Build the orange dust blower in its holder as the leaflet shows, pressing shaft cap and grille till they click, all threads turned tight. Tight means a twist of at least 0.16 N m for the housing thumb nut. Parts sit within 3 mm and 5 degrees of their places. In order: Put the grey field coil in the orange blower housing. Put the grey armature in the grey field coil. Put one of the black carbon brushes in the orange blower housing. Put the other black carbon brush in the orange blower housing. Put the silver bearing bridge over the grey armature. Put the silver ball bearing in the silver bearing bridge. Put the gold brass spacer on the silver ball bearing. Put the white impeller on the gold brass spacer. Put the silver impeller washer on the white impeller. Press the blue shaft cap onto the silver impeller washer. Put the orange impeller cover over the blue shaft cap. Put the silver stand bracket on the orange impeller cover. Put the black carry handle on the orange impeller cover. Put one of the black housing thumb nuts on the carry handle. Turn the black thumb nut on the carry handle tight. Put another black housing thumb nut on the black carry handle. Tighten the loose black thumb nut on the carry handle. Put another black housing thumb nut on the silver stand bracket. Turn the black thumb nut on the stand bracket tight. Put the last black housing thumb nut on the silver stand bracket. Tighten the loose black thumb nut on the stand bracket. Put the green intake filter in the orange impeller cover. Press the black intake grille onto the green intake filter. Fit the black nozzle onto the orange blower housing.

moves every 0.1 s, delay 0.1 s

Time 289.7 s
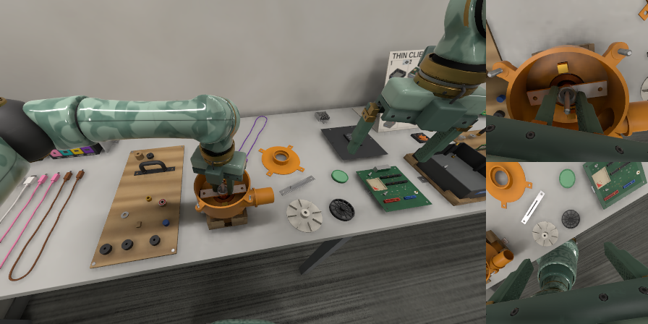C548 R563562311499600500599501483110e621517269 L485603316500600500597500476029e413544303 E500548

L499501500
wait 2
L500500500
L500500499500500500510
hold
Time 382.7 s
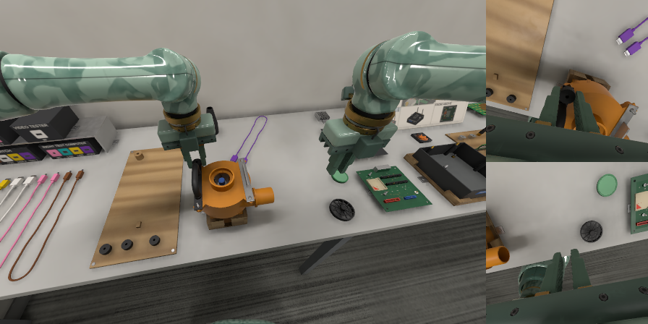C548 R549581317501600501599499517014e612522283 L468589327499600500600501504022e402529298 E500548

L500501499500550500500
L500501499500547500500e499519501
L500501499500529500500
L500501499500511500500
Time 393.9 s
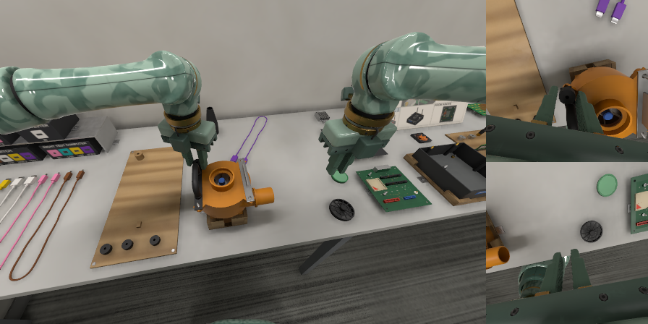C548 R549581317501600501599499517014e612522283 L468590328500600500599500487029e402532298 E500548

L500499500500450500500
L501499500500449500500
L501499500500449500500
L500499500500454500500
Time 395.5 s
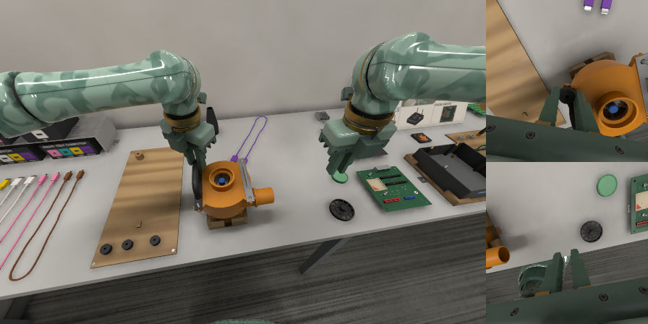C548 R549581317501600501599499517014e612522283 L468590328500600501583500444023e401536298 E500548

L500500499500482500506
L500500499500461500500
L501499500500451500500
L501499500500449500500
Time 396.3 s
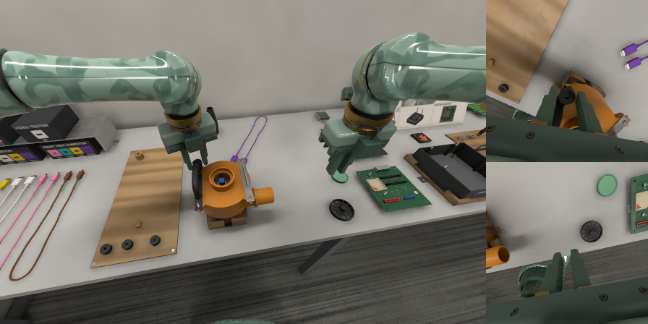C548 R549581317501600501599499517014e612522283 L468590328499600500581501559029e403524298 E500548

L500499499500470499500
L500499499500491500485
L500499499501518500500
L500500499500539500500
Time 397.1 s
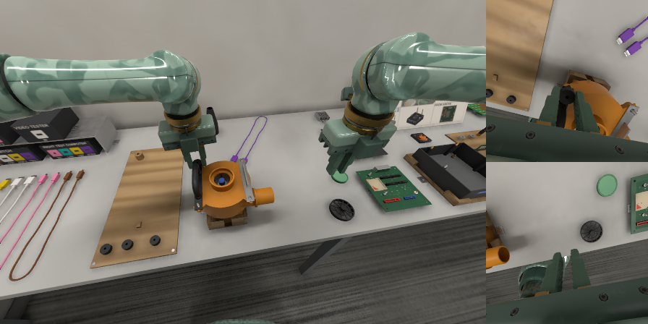C548 R549581317501600501599499517014e612522283 L468590328500600500600500504022e402530298 E500548

L500500499500550500500e498519501
L500500499500546500500
L500500499500530500500
L500500499500509500510
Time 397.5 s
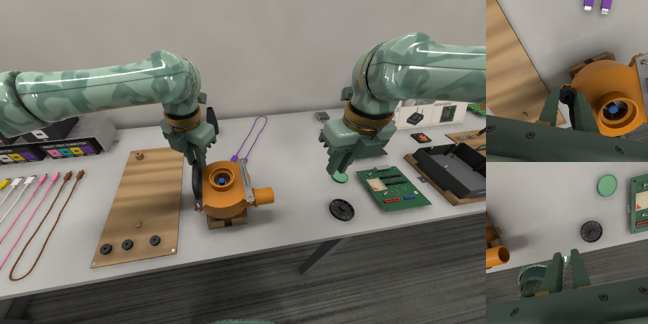C548 R549581317501600501599499517014e612522283 L468590328500600500583500445022e402536298 E500548

L500500499500482500507
L500500499500461500500
L500499499500452500500
L500499500500450500500
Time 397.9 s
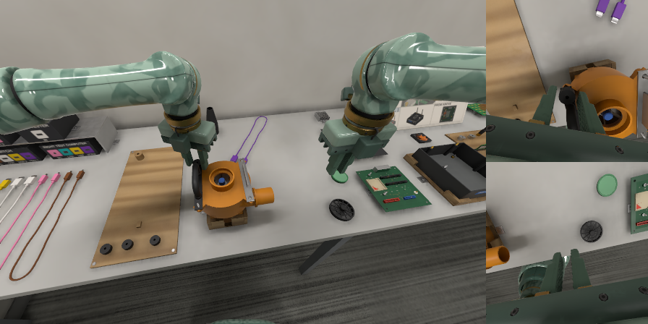C548 R549581317501600501599499517014e612522283 L468590328500600500599500487032e402532298 E500548

L500499500500449500500
L501499500500450500500e502487499
L501498500500450500500
L500499500500453500500
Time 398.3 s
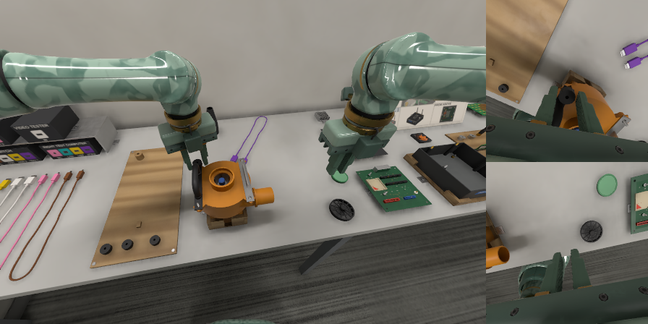C548 R549581317501600501599499517014e612522283 L468590328499600500581501559029e403525298 E500548

L500499499501471500500
L500499499501492500484
L500499499500518500500
L499500499500539500500
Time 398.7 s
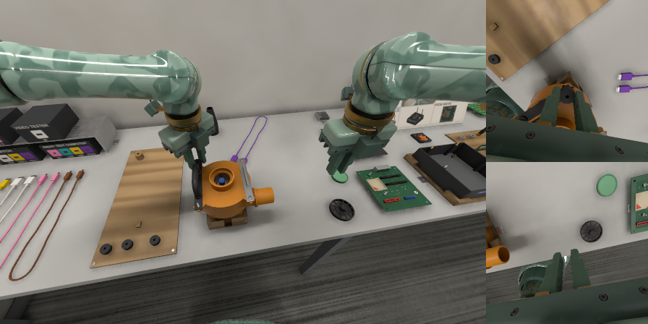C548 R549581317501600501599499517014e612522283 L468590327499600500571500570022e403523297 E500548

L499500499500549500500
L500500499500550500500
L500500499500550500500
L500500499499551500500e499519502
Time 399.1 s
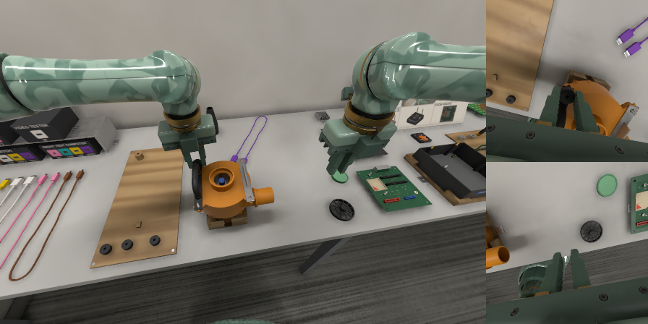C548 R549581317501600501599499517014e612522283 L468590327500600501600500504022e402530298 E500548

L500501499499550500500
L500501499500546500500
L500501499500529500500
L500501499500511500500
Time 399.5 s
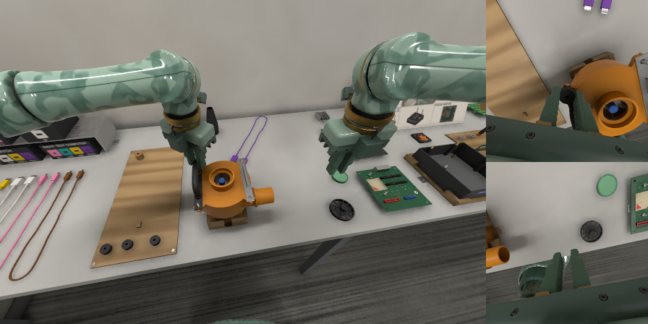C548 R549581317501600501599499517014e612522283 L468590328500600500584500445022e401536298 E500548

hold
hold
L500501499500478500510
L501500499500458500508
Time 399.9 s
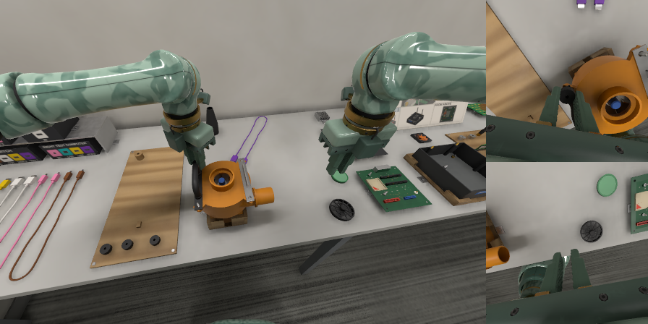C548 R549581317501600501599499517014e612522283 L468590328500600501589500453026e402535298 E500548

L501500499500451500500
L500499500500450500500
L500499500500450500500e501488499
L500499500500451499500
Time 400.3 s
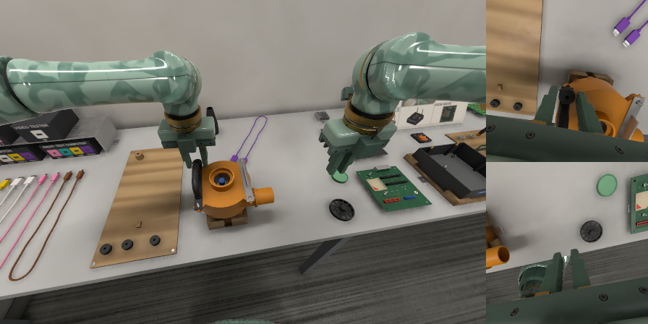C548 R549581317501600501599499517014e612522283 L468590328499600500597501525030e402528298 E500548

L500499500500450500500
R500499499 L500499499500454500500
L500499499500470500500
L500499499500491500484
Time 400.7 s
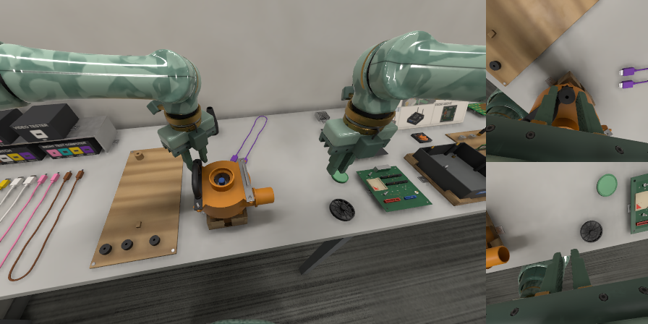C548 R549581317501600501599499517014e612522283 L468590327499600500564501577030e403523297 E500548

L500499500500518500500
L500500499500539500500
L500500499500549500500
L500500499500551500500
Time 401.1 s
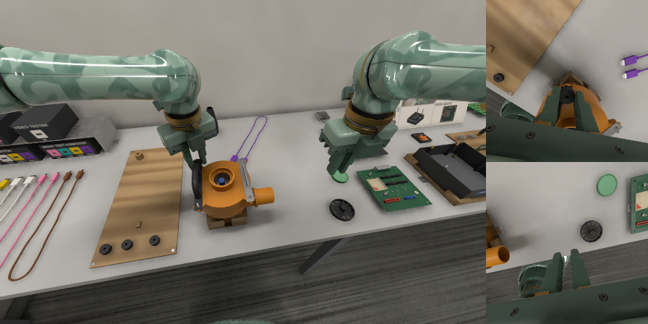C548 R549581317501600501599499517014e612522283 L468590327499600500591501541022e403526298 E500548

L500500499500551500500
L500500499500550500500
L500501499500549500500
L500501499500547500500e499519501
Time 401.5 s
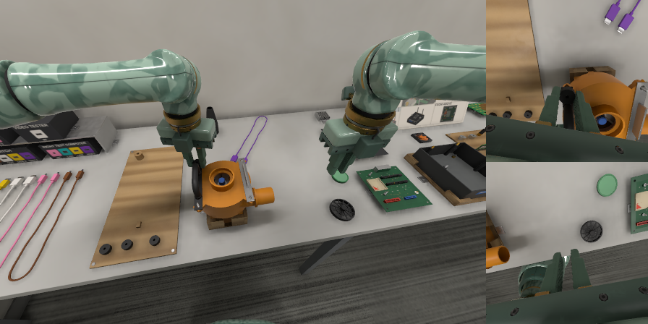C548 R549581317501600501599499517014e612522282 L468590327500600500595501468022e402533298 E500548

L500501499500531500500
L500501499500510500510
L500501499500482500507
L501500499500460500500
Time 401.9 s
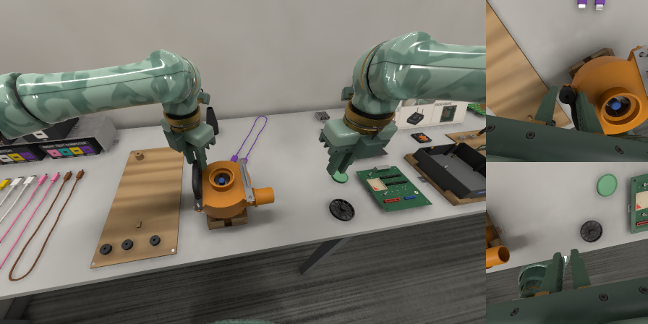C548 R549581317501600501599499517014e612522283 L468590328500600500588501453029e402535298 E500548

L501499500500451500500
L500499500500450500500
L500499500500450500500
L500499500501449500500
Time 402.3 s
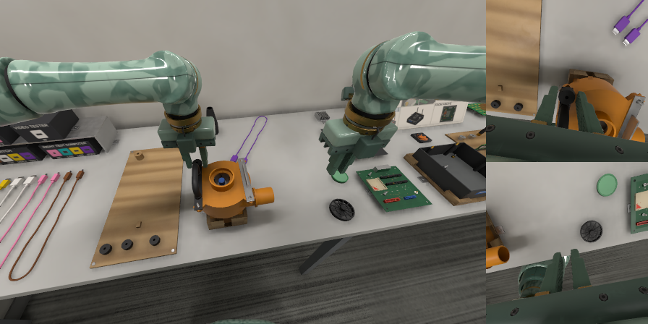C548 R549581317501600501599499517014e612522283 L468590328499600500597501524029e403528298 E500548

L500499499501450500500
L500499499500454499500e501489498
L500499500500469499500
L500499500500491500485
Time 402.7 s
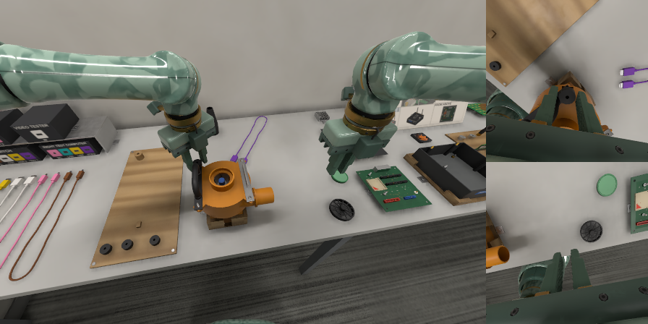C548 R549581317501600501599499517014e612522283 L468590328500600500564500577029e403523297 E500548

L500499499500518500500
L500499499500539500500
L500499499500549500500
L500500499500551500500
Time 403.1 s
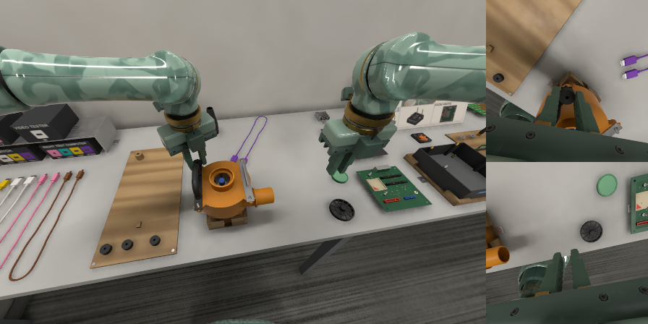C548 R549581317501600501599499517014e612522283 L468590328500600500591500541022e403527298 E500548

L500500499500551500500
L500500499500551500500
L500500499500550500500e498519501
L500500499500546500500
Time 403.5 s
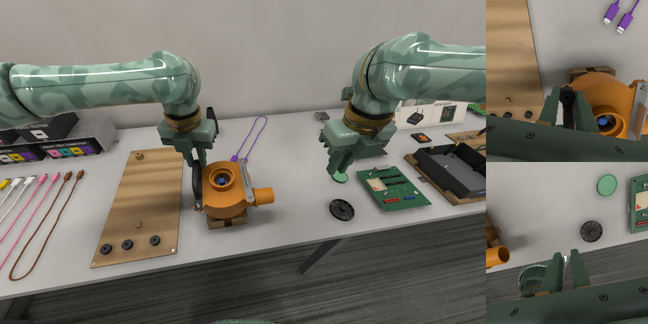C548 R549581317501600501599499517014e612522283 L468590328500600500594500467022e402534298 E500548

L500500499500530500500
L500500499500509500510
L500500499500482500507
L500500499500461500500
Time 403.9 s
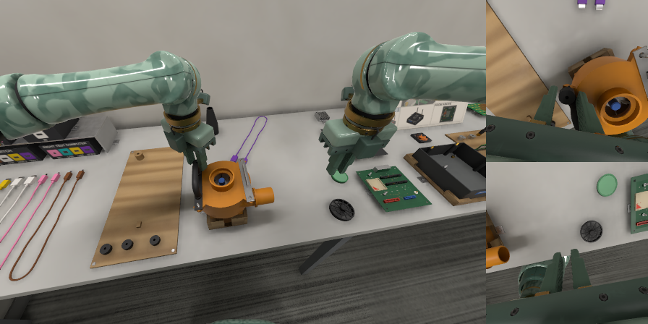C548 R549581317501600501599499517014e612522283 L468590328500600500588500453029e402535298 E500548

L500499499500451500500
L500498499500450500500
L500498500500450500500
L500499500500450500500
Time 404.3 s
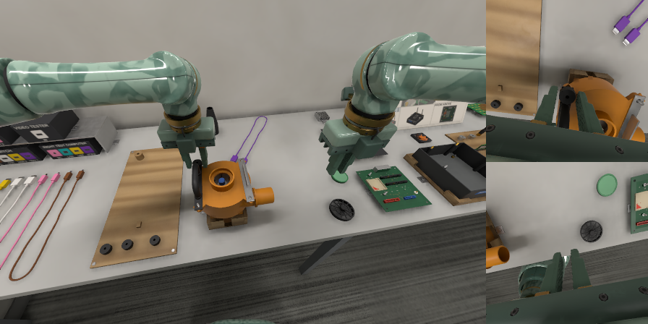C548 R549581317501600501599499517014e612522283 L468590327499600500597501524029e402528298 E500548

L501499500500449500500e503487499
L501499500500453500500
L500499500500470500500
L500499500501491500484
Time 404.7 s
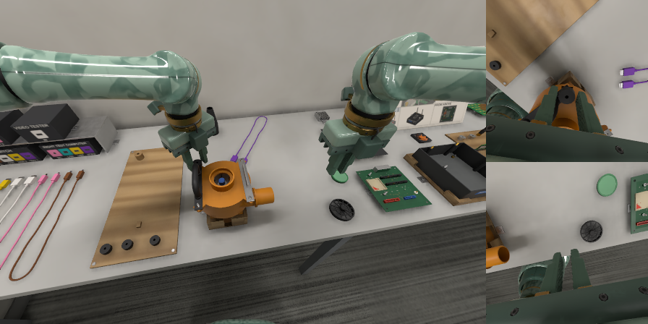C548 R549581317501600501599499517014e612522283 L468590328499600500564501577029e404523297 E500548

L500500499501518500500
L500500499500539500500
L500500499500549500500
L500500498500551500500
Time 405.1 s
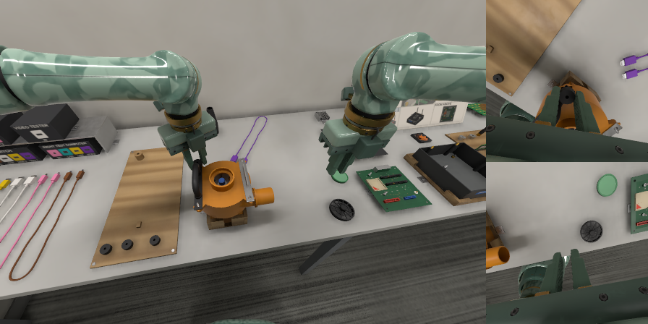C548 R549581317501600501599499517014e612522283 L468590328499600500591500541023e403527298 E500548

L500500498500551500500
L500500499499550500500
L500501499499550500500e498520501
L500501499500547500500
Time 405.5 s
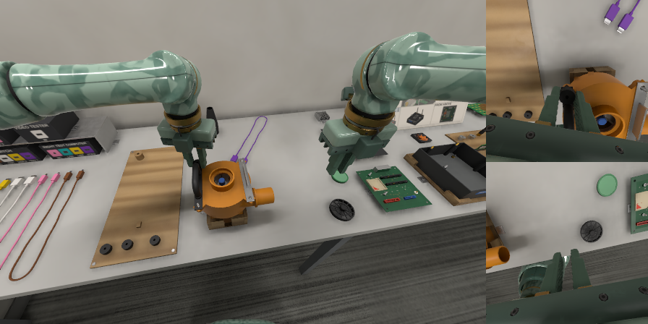C548 R549581317501600501599499517014e612522283 L468590328500600500594500467023e402534298 E500548

L500501499500530500500
L500501499500509500510
L500501499500482500506
L500500499500461500500
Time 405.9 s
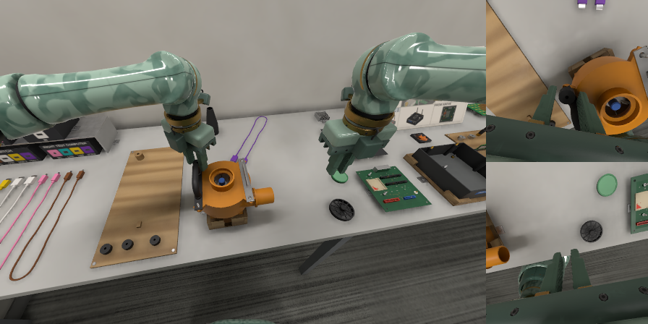C548 R549581317501600501599499517014e612522283 L468591328500600500588501453029e402536298 E500548

L500498499500452500500
L500498499500450500500
L500499500500450500500
L500499500501450500500
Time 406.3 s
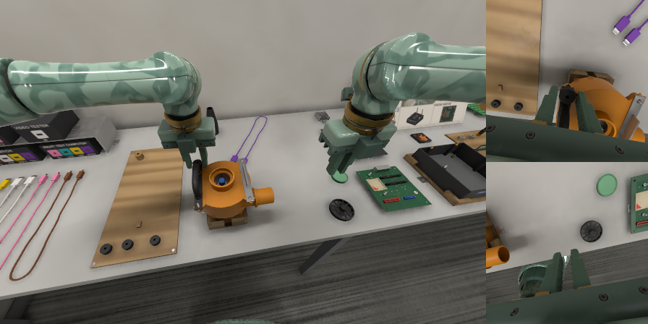C548 R549581317501600501599499517014e612522283 L468590328499600500597501524029e402528298 E500548

L500499500501449500500e503487499
L501499500500453499500
L501499500500470499500
L500499500500492500485
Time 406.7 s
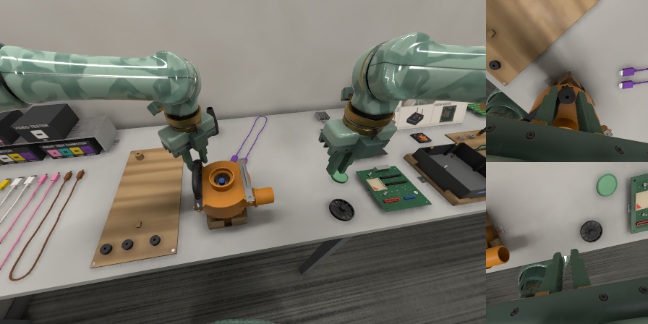C548 R549581317501600501599499517014e612522283 L468590328500600500563500577029e403523297 E500548

L500500499500518500500
L499500499500539500500
L499500499500549500500
L500500499500551500500
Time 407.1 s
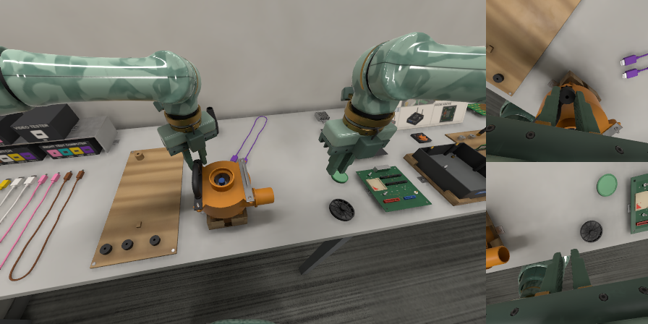C548 R549581317501600501599499517014e612522283 L468590328500600500591500541023e402527298 E500548

L500500499500551500500
L500500499500550500500
L500500499500550500500
L500501499500547500500e499518501
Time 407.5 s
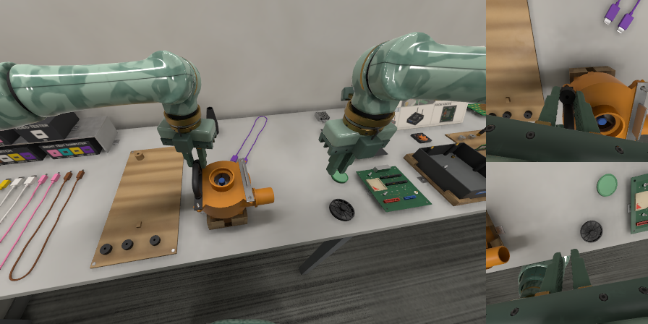C548 R549581317501600501599499517014e612522283 L468590328500600500594500467023e402533298 E500548

L500501499500529500500
hold
L500501499500502500500
L500501499500500500500
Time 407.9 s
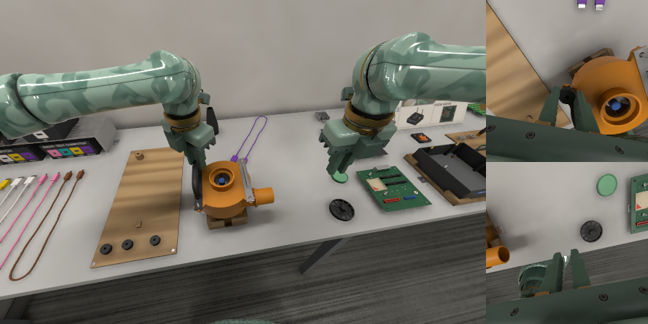C548 R549581317501600501599499517014e612522283 L468590328500600500582500443023e402536298 E500548

L500501499500496500510
L500500499500479500506
L500499499500460500500
L500499499500452500500
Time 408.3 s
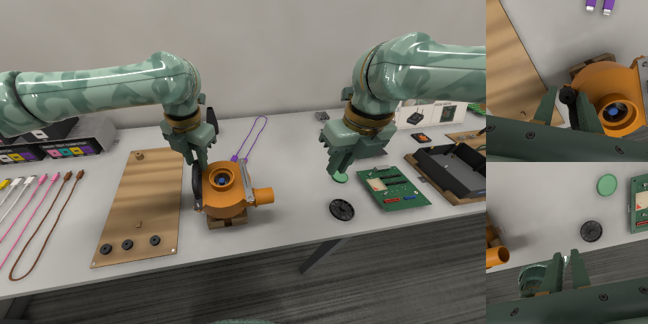C548 R549581317501600501599499517014e612522283 L468590328500600500596500471029e402533298 E500548

L500499500500451500500
L500499500500451500500
L501499500500450500500e502487499
L501499500501450500500
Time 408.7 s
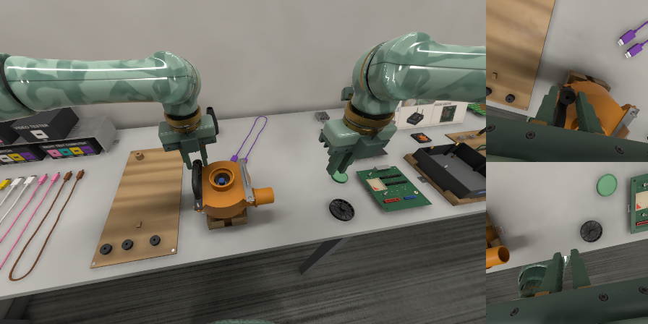C548 R549581317501600501599499517014e612522283 L468590328499600500590501543029e403527298 E500548

L500499500500454500500
L500499499500470500500
L500499499500491500485
L500500499500518500500
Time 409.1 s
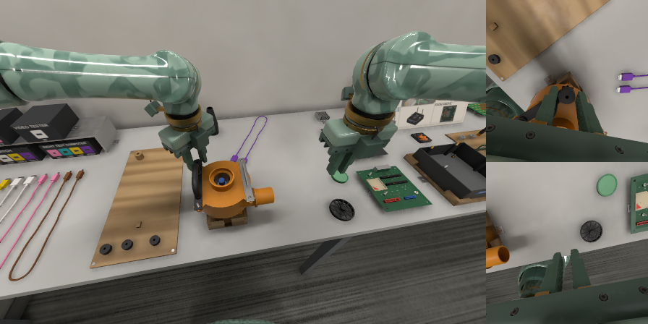C548 R549581317501600501599499517014e612522283 L468590327499600500563501577029e404522297 E500548

L499500499500539500500
L499500499500549500500
L500500499500551500500
L500500499500551500500
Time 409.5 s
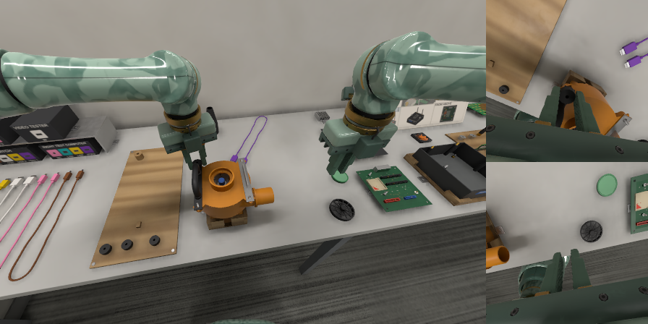C548 R549581317501600501599499517014e612522283 L468590327499600500597501523023e402528298 E500548

L500500499500551500500
L500501499500550500500e498520501
L500501499500546500500
L500501499500530500500
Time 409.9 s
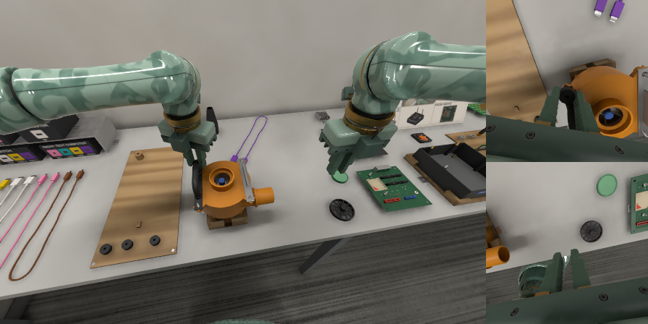C548 R549581317501600501599499517014e612522283 L468590328500600501588500452023e402535298 E500548

L500501499500509500510
L500501499500483500506
L500500499500461500500
L501498500500451500500
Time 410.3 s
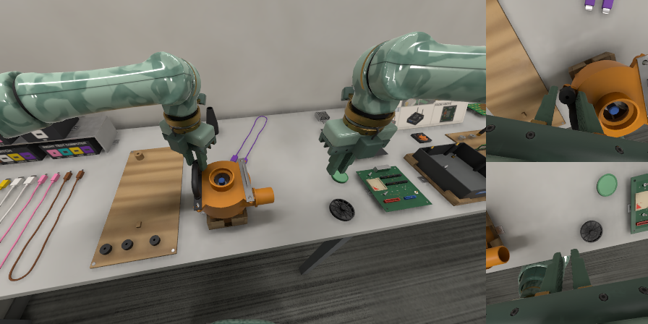C548 R549581317501600501599499517014e612522283 L468590327500600501595500469029e401534298 E500548

L501499500500449500500
L500499500500450500500
L500499500500451500500e502488499
L500499500500450500500
